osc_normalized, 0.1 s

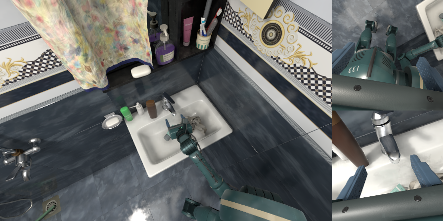R 356 -537 916, 51 -73 -46, -81 -58 1, 78. L 287 -33 1409, 0 0 -100, 0 -100 0, 110. Camera 270 -202 1672, 17 -44 -88, -95 -30 -3

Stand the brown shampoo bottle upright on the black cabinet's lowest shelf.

[0.130, 0.068, -0.004, -0.047, -0.038, -0.017, -0.41, 0.000, 0.000, 0.000, 0.000, 0.000, 0.000, -1.00]
